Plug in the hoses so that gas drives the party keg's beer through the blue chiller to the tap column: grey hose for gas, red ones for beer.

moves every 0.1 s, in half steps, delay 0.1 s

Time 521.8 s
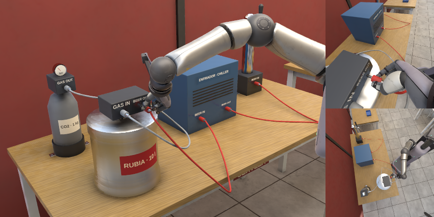C524 R480615507432566532571550550004t512529604i513553605m506538552r492536547e560558503

R491498513
R494498508
hold
hold
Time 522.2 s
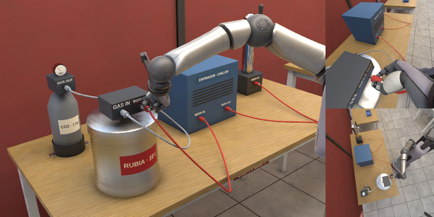C524 R479615508432566532571550550004t512530604i513553605m506538552r492536547e559559503

R496500504t504519493i504478491
R500502502t501507498i501491498
Rt500499500i500501500
R500500502t500498500i500502500
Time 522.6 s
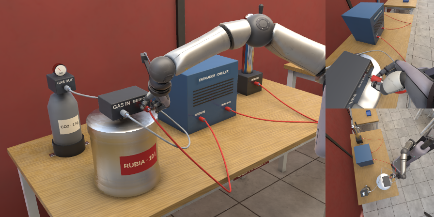C524 R479615508432566532571550550005t512528604i513554605m506538552r492536547e560558503

R504500494498498500500t500497500i500503500
R511500485496496498500
R517500479494496496500
R517500479494498496500t500497500i500499500m500499503r500499503
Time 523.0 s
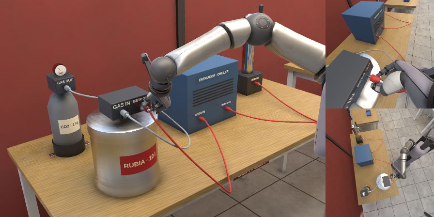C524 R480616507432567530571550550010t512526604i513557605m506538552r492536547e560558504

R513500485i500499500m500499505r500498505
Rt501497500r500498506
Rm500500504r500499505
Rm500500504r500500504
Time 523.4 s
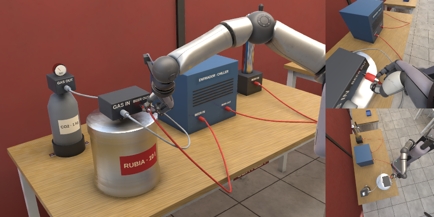C524 R482616505433568528571550550012t512523604i513557605m506537557r492534552e561557504

Rm500501503
Rt500503500i500496500m499500504
R504498496t500504500i500495500
R505496492i500495500
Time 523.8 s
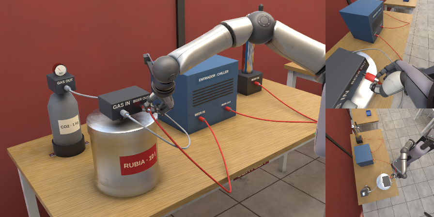C524 R482616505433568528571550550010t513523604i513555605m505537561r492534555e561557504

R505496492t500503501i501494500m500500501
Rt500503501i501495500
Rt500504500
Rt500506500i500500499
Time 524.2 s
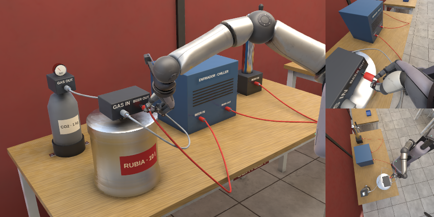C524 R482616504433568528571550550004t513527605i513550606m505537563r492534555e561556504

R498496502t500506500
R494494504t500505500
R492494505t501507498i501491498m500500499
R490494507t503519491i504477491m500500497r500500498
